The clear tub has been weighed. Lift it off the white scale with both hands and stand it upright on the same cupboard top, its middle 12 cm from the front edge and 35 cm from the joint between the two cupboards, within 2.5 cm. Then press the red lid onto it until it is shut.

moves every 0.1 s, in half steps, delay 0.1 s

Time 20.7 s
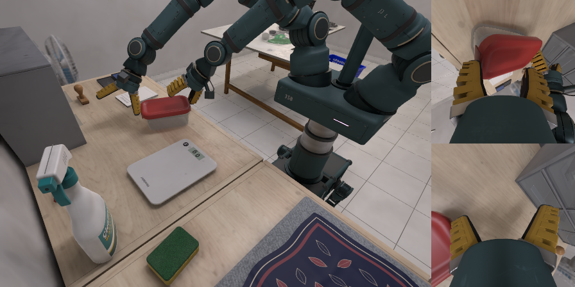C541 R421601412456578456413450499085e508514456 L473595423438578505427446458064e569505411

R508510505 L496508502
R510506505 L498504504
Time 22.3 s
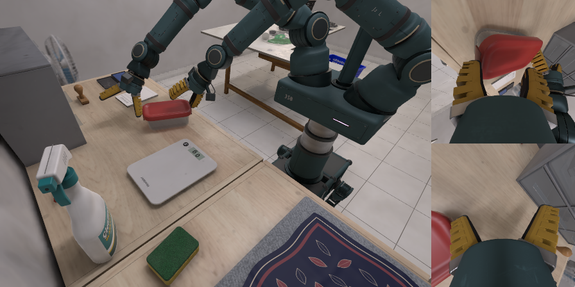C541 R421603414455574451414450503085e506516463 L474599425437578500428442462063e569507419

R490482495 L522492502
R494466500 L528486500500500500510
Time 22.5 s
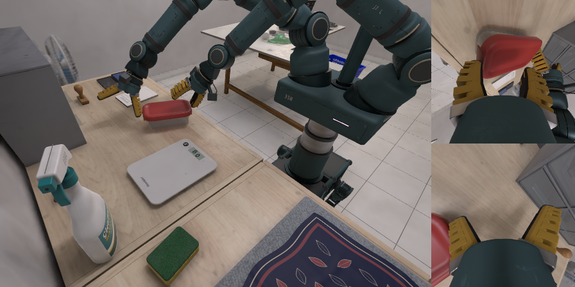C541 R420602413456575451413451503087e506517462 L475599425436577500429441462061e570506421

R502450500502500500500 L538478495500498500500
R514446501506500502500 L547472487500498500508
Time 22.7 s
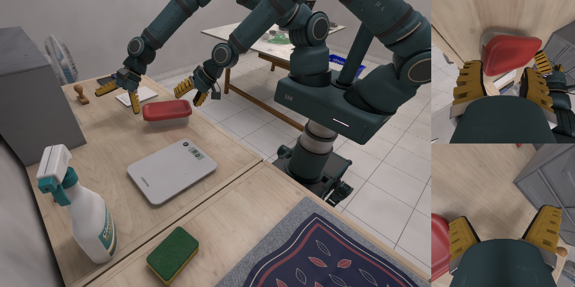C541 R420599413456575451413451503087e507515461 L478597425436577500429441462061e571503422

R540460507516500507500 L564472479500494500500
R561482514525498510500 L572474471500490500514
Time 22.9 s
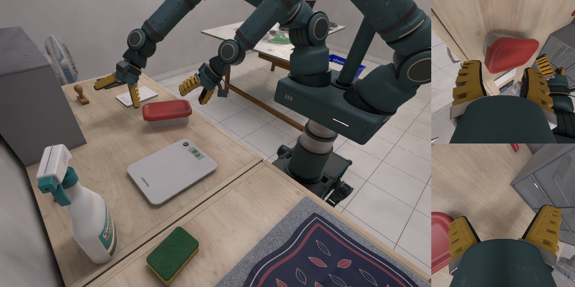C541 R422593414455576453414450501087e509510460 L484594423436577499429441462070e575499423

R575496515529498510500 L579476468500488500500
R575502515529498512500 L575478465500488500515
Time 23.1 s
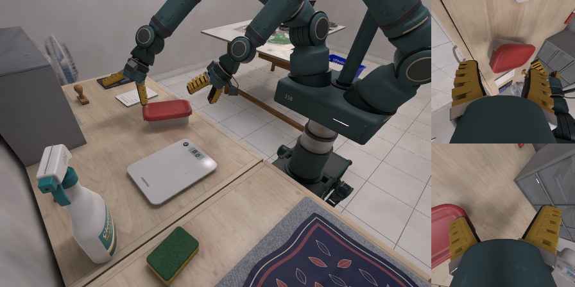C541 R429592415452578460416446495087e514504459 L492592420436577497431441459070e579494426

R571506513527498510500 L568480469500490498500e542464523
R565506515527500510500 L562482472500490498517e539468521
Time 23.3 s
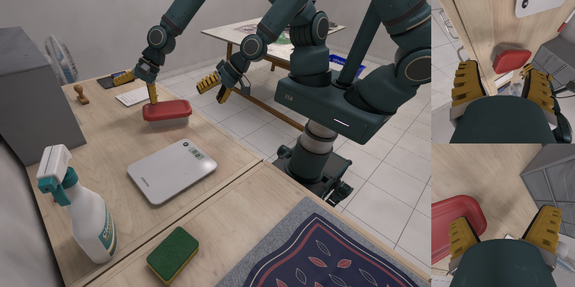C541 R437592417449580468418443489087e518498457 L500589417436577494433441456077e584489428

R549504512522500508500 L548486479500492500500e529478514
R534504506514500505500 L531494484
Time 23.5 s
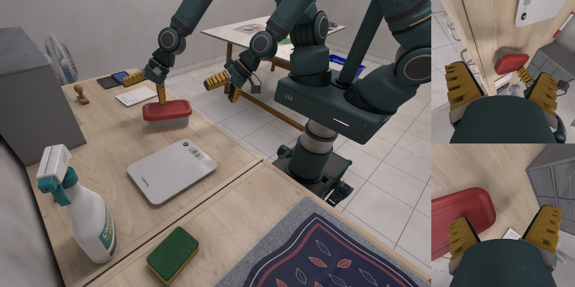C541 R443592418446580475420442484087e523493454 L506587414437577492434441453087e589485430

R516504503 L513498493498498500500
R504502500502500500500 L504500498
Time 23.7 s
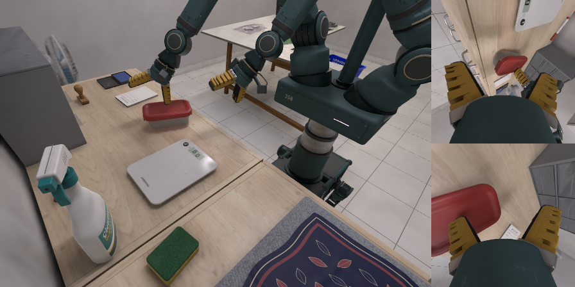C541 R446593419445580478421441482087e526491451 L509587413436577491435441453087e591484431

hold
hold
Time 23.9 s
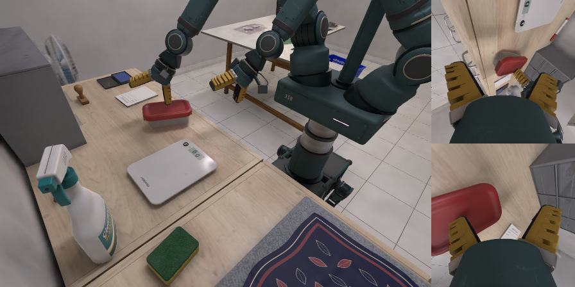C541 R446593419445581478421441482087e526491451 L509587413437577491435440453087e591484432

R500510500
R500518500
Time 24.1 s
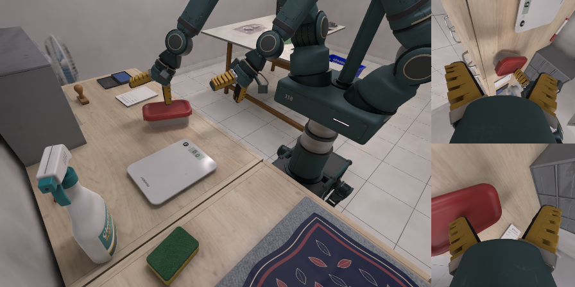C541 R446593419445581478421441482087e526491451 L509587413437577491435441453087e591484432

R500524500
R500524498
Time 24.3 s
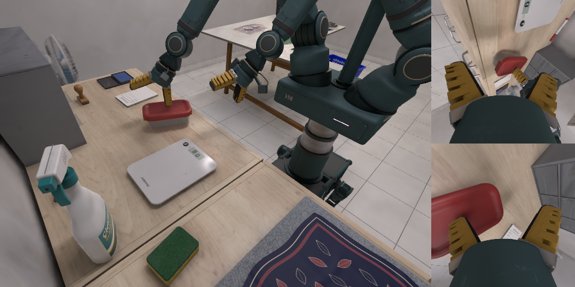C541 R446595419445581478421441482087e525492451 L509587413437577491435441453087e591484432

R500524500
R500522500
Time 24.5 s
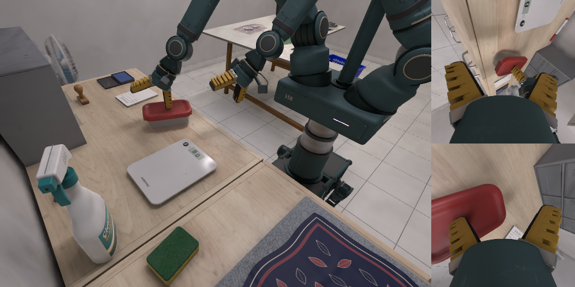C541 R446597419445581478421441482087e523494452 L509587413437577491435441453087e591484432

R500528500
R500534500
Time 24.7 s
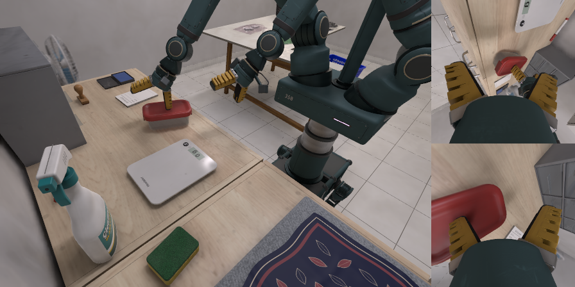C541 R446598419445581478421442482087e523494452 L509587413436577491435440453087e591484432

R500534500
hold
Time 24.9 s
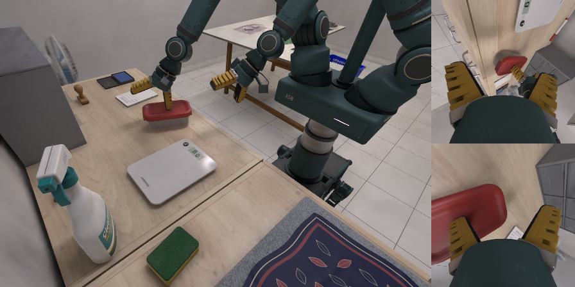C541 R447598419446581478420442482087e523495451 L509587413436577491435440453087e591484432

hold
hold
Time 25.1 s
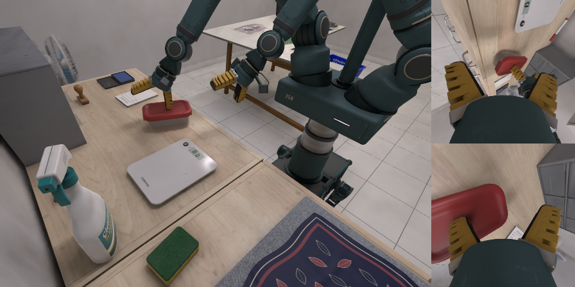C541 R447598419447582479420443481086e523495450 L509587413436577491435440453087e591484432

R498516500
R498500500
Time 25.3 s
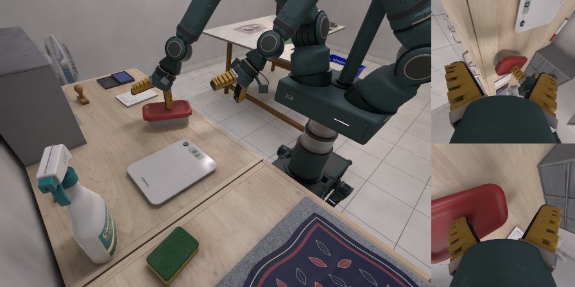C541 R447598419447582479420444481086e523495450 L509587413436577491435440453087e591484432

R496480500
R502462502
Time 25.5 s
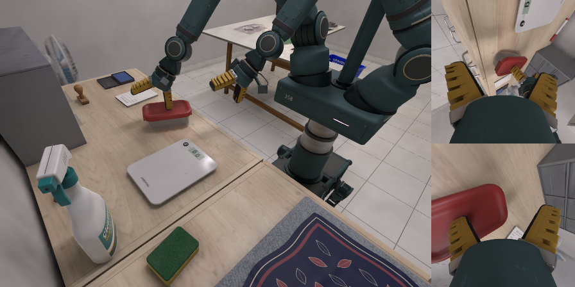C541 R447598419447582479420443481087e524494450 L509587413437577491435441453087e591484432

R510448507
R517450513
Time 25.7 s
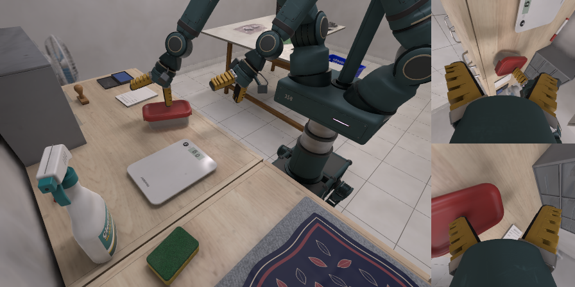C541 R447593419446581478421442481087e525492451 L509587413437577491435441453087e591484432

R526448522
R538442531
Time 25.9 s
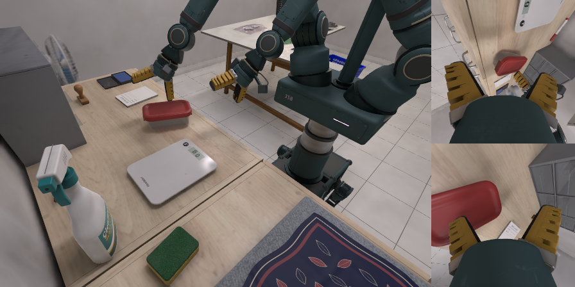C541 R449588421445581478421441482087e529488452 L509587413437577491435441453087e591484432

R544442535
R542450533
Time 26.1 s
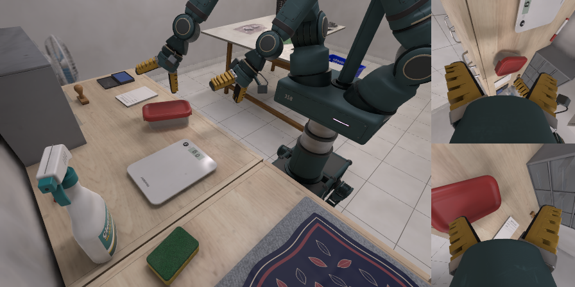C541 R453582424445580478421441482087e534483455 L509587413437577491435441453087e591484432

R530466524
R521478516
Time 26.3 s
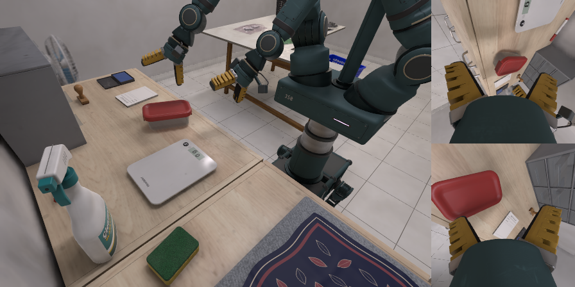C541 R457577428445580478421441482087e539478458 L509587413437577491435441453087e591484432

R509488509
R504496502
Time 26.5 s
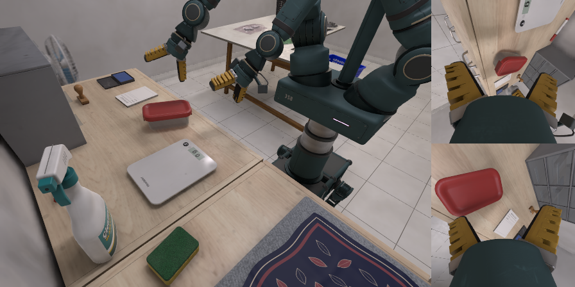C541 R459575429445581478421441482087e542476459 L509587413437577491435441453087e591484432

hold
hold
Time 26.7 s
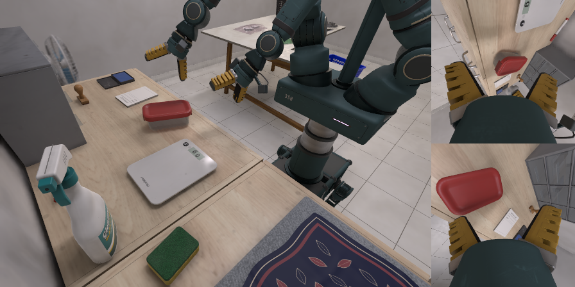C541 R459575429445581478421441482087e542475459 L509587413437577491435441453087e591484432

hold
hold
